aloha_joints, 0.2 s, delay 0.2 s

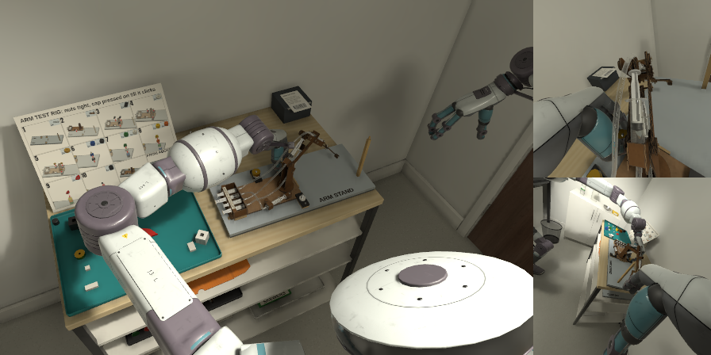R joints -22 127 52 65 149 -82 -83, 804 -449 223, 0 1 -100, 9 100 1, 119, tips 21 -14 152, 30 130 154, 6 130 155. L joints 129 40 -98 94 75 -49 47, 870 71 63, -5 -19 -98, -96 30 -1, 17, tips 18 -37 153, 33 -74 154, 9 -75 152. Torso joints 291. Base. Camera -36 240 1015, 66 -9 -75, -10 -99 4
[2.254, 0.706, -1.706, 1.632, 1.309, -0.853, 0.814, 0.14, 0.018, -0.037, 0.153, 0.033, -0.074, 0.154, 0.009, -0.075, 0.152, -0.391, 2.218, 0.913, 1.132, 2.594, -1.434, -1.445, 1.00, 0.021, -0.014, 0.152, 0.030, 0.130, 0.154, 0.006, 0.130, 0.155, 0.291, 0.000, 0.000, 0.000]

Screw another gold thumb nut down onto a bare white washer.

[2.198, 0.687, -1.625, 1.512, 1.614, -0.845, 0.256, 0.02, 0.024, -0.066, 0.143, 0.032, -0.064, 0.150, 0.008, -0.068, 0.149, -0.394, 2.219, 0.913, 1.128, 2.595, -1.436, -1.448, 1.00, 0.021, -0.014, 0.152, 0.030, 0.130, 0.154, 0.006, 0.130, 0.155, 0.291, 0.000, 0.000, 0.000]
